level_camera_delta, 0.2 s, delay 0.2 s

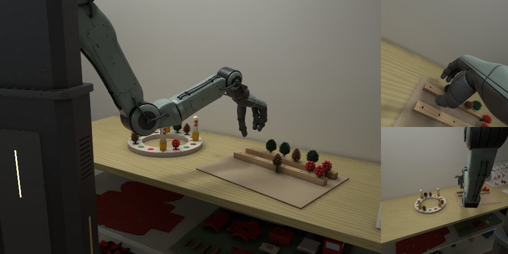R 236 386 1393, 11 99 10, 75 -15 65, 52, tips 19 20 149, 31 91 150, 8 92 150, -13 48 79. Base. Camera 506, 0 26 96, 100 -1 0

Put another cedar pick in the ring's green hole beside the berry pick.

R573504491499508499501t500500500i500500500m500500500r500500500 B500500500
